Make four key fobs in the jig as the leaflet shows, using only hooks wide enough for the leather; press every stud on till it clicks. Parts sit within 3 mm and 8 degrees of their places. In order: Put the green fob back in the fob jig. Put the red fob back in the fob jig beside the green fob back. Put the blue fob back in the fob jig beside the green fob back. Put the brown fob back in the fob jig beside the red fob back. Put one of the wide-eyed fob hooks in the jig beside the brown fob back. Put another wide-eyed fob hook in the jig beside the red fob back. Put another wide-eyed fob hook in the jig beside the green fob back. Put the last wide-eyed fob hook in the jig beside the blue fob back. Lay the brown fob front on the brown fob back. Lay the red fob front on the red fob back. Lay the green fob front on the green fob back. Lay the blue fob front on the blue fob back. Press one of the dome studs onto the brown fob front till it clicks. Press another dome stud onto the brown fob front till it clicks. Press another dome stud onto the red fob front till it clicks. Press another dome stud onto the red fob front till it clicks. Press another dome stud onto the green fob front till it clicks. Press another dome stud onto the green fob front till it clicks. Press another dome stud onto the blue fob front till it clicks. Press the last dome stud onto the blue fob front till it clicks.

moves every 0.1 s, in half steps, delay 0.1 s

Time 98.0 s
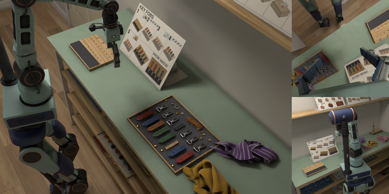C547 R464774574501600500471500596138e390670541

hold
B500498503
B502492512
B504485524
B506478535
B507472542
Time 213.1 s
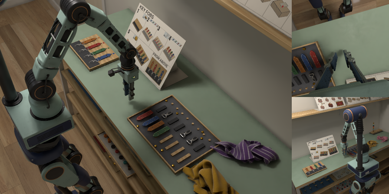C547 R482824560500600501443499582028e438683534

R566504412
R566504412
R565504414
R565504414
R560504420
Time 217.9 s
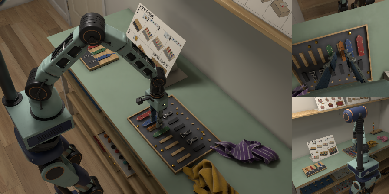C547 R513826520500600500441500581031e454692514

hold
hold
hold
hold
R499502502
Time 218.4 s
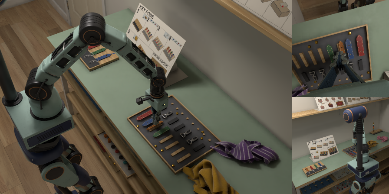C547 R513826520500600500441500581000e454692514

R496508505500502500500
R497516508
R495522509
R498520506
R500514500
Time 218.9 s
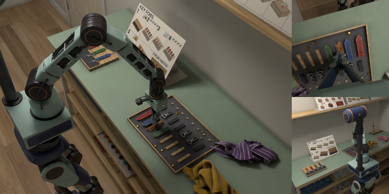C547 R512829521500600500442500581000e455694515

R504510495
R505510494
R505508494
R506504492
R507502491
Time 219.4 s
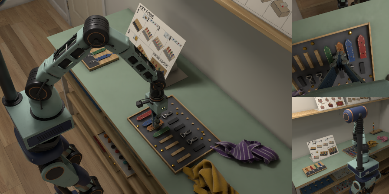C547 R513832521500600500442500581000e457695515

R509502489
R506498492
R502494497
R499484502498500499528
R496474502
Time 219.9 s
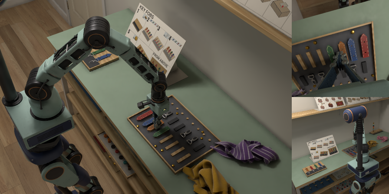C547 R514831519500600500442500581000e457696514

R495474503
R493482505
R496490505
R496496502
hold
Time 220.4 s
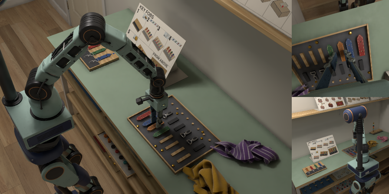C547 R513826520500600500442501581028e454692515

R500500500
hold
hold
hold
R500500500500522500540
R500502500500546500540
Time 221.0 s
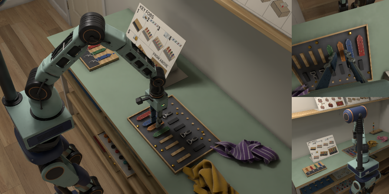C547 R513826520500600500443500582028e453692515

R500502503500562500540e500500513
R499502502500574500540
R499502502500576500540
R499502502500578500532
R499502502500580500500
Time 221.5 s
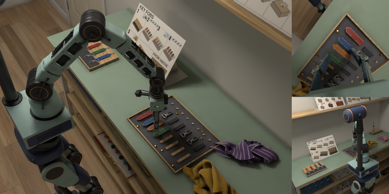C547 R513826520500600500503500600089e453692519

R499502502500580500500
R499502502500578500500
R500502500497574500500
R500502500497566500500
R500502503500552500500
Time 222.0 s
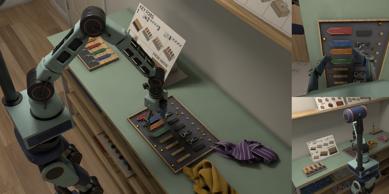C547 R512827521500600500569500572100e453693527

R499502502500528500500
R500502500500508500500
hold
R500500500
hold
hold
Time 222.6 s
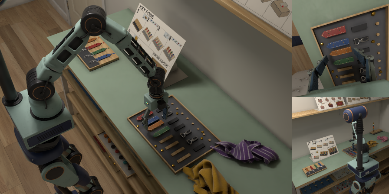C547 R512827521500600500581500558100e453694530

R500506500
R499514502
R499522502
R499524502
R500520500
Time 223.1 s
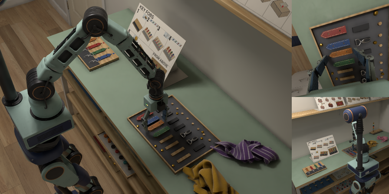C547 R512831521500600500581500559100e455695530

R500514500
R500508500
hold
hold
R500500500500500500487
hold
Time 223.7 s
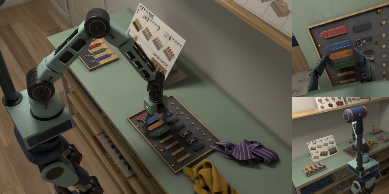C547 R512833521500600500581500558100e456697530

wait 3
R500500500500500500492
hold
hold
R500494500
R500484500
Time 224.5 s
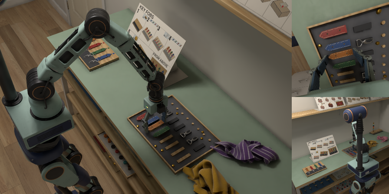C547 R512833521500600500581500558093e456697530

R500474500
R500470500
R500474500
R500482500
R500490500
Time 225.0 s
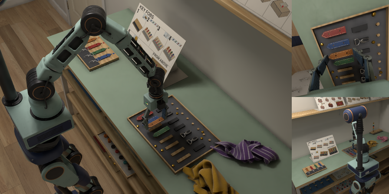C547 R512827521500600500581500558093e453693530

hold
hold
hold
R495500509500494500500
R487500523500488500500
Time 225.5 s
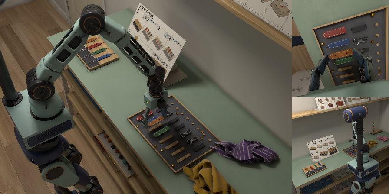C547 R512826521500600500581500559093e452693530

R474498543500478500500
R462498562500466500500
R453498580500456500500
R447498591500450500500
R443498595500448500500
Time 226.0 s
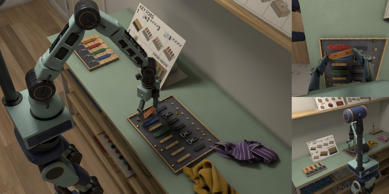C547 R503826537500600500560500580093e447690534

R442498594500448503500
R443498595502448501500
R445498594502448501500
R445498594502448501500
R443498592500448500500
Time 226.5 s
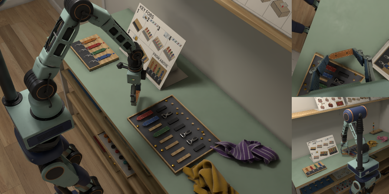C547 R488825563500600500514500599093e439686541

R445498594500448500500
R445498594502448501500
R445498594500448503500
R445498594502448501500
R443498595502448501500
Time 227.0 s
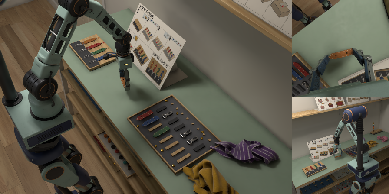C547 R473824589500600499465501594093e433687550

R443498595500448500500
R443498595500448500500
R442500594502448501500
R443498595502446501500
R445498594502448501500
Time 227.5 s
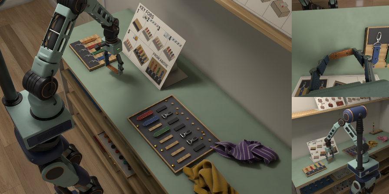C547 R458824615500600499424501565093e429691560

R445498594502448501500
R445500594502448501500
R443500592502448501500
R442498594500448500500
R445498594501448498500
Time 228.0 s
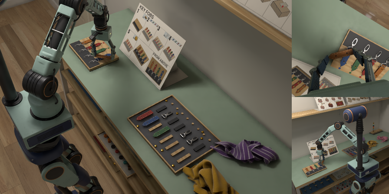C547 R442823641500600499402500521093e427700572

R443498595503448500500
R443500595502448501500
R445500594502448501500
R445500594502448501500
R447500591503452500500
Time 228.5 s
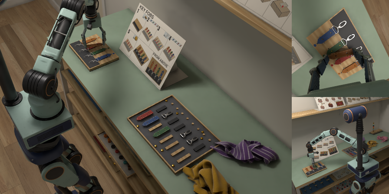C547 R427823667500600498404500471093e423716587

R452504581503460500500
R457510571503470500500
R473514547503482500500
R486516527503492500500
R496510512
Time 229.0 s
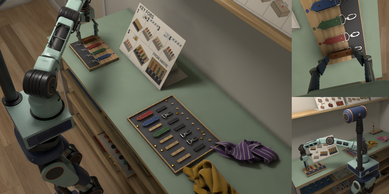C547 R417825685500600499417500445093e412738599

hold
R500500500500500500500
hold
hold
hold
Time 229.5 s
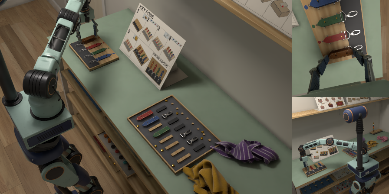C547 R417826686501600499417500444093e411741600

hold
R504504501
R507508501
R506514499500502500500
R503516500
R503514500
R501512498
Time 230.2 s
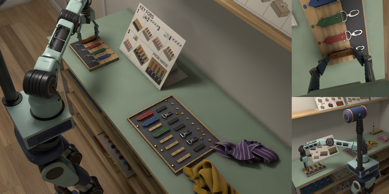C547 R418828686501600499416500445093e412742600

R500506500
R500502500500500500514
R500502500500500500506
hold
hold
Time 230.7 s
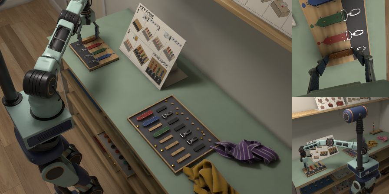C547 R418830686501600499416500445100e412743600

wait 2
R500490500
R501476498
R506458489500502500500
R513450477500506500460
R528464451500514500460
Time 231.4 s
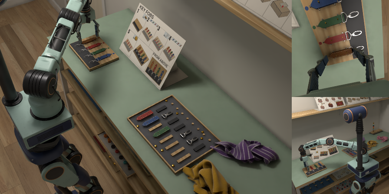C547 R418825685501600499416500446099e413738599

R542484426500520500460
R553498409500526500460
R552502404499528502460e547422440
R552502401497530500464
R552502404497530500500
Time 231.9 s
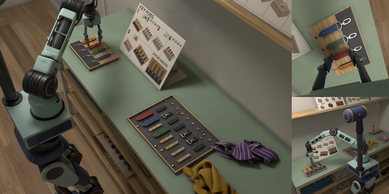C547 R429821665501600500407501463053e424714586

R554504402499530502500
R555504403499528502500
R554502405497528500500
R553502407497530500500
R554504405500530500500
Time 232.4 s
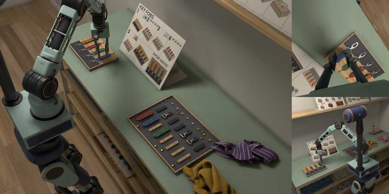C547 R444822639501600500401501490031e430699570

R555504403500530500500
R552504404497528500500
R554504405497528500500
R554504405500530500500
R553502407500530500500
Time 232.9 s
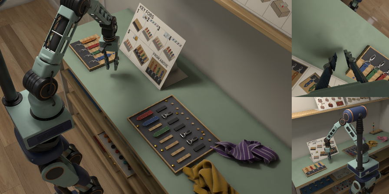C547 R458823612500600500402500518031e433691556

R554502405497530500500
R554504405497528500500
R554504405500528500500
R553504407500530500500
R553502407498530499500
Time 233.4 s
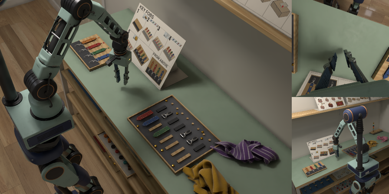C547 R472824586500600500410500544031e437686544

R553502407498528499500
R554504402500528500500
R555504403500530500500
R553504407499530502500
R553504409497528500500
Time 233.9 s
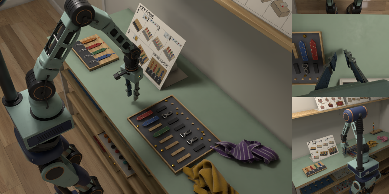C547 R487825560500600501426500567031e441685532

R549504414498524499500
R541504425498518499500
R528502448500512500500
R516502470500506500500
R508500486
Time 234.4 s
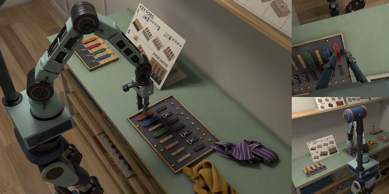C547 R498826539499600500441499581031e446687524

hold
hold
hold
hold
R502506501
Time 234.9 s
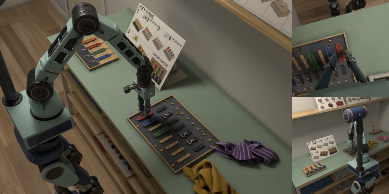C547 R499826537500600500441500581031e447687523

R502514501
R502522501500502500500
R501524498
R501520498
R500514500
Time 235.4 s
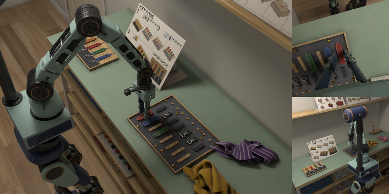C547 R500831537500600500442500582031e450690524

R500508500
hold
hold
R500500500500500500488
hold
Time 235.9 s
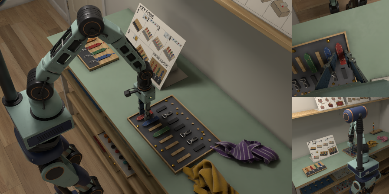C547 R500832537500600500442500582031e451691524

hold
hold
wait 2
R500492500
R500484500
R500476500
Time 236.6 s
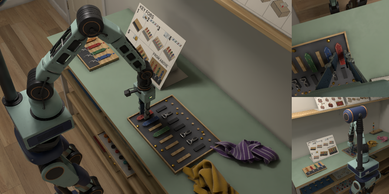C547 R500831537500600500442500582024e451690524

R500470500
R500472500
R500480500
hold
hold
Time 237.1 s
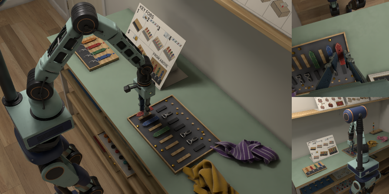C547 R500824537500600500442500582024e446687523

R500500500
hold
R499500502500498500500
R494500511500492500500
R488500521500482500500
R476498544500468500500
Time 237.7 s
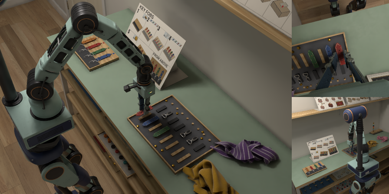C547 R499824538500600500439500579024e446687523

R464498566500454500500
R454496581500444500500
R450498590500438500500
R448498596500436500500
R446498595502438501500
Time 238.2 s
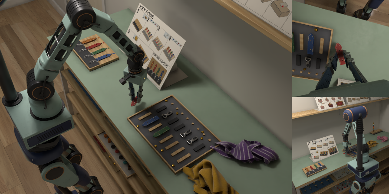C547 R488824559500600499409500541024e443685529

R445498597502438501500
R446498595502438501500
R448498596502436501500
R448496596503436500500
R445498597503438500500
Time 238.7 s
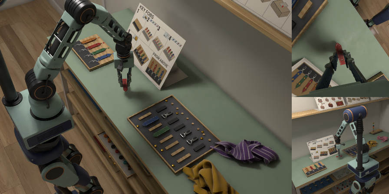C547 R474823585500600500402500482024e441687538

R445498597502438501500
R446498598502436501500
R447498593502438501500
R447498593502438501500
R446498598503436500500
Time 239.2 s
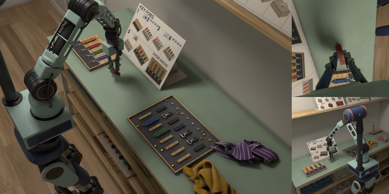C547 R459822611500600500429500430024e441692549

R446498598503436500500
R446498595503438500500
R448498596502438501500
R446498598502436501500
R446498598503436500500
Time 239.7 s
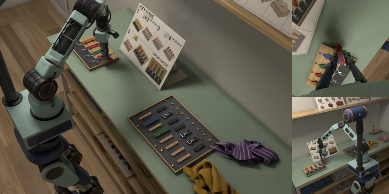C547 R445822638499600500481499402024e442703564

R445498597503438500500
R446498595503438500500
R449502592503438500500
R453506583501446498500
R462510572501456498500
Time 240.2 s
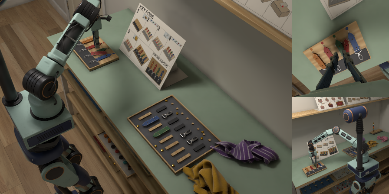C547 R431821664499600499539500408019e437719581

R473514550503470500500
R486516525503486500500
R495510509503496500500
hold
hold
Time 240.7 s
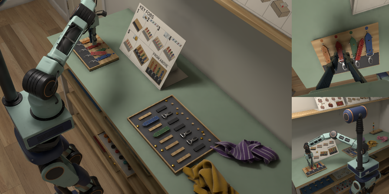C547 R426824673500600500555500417019e431729590

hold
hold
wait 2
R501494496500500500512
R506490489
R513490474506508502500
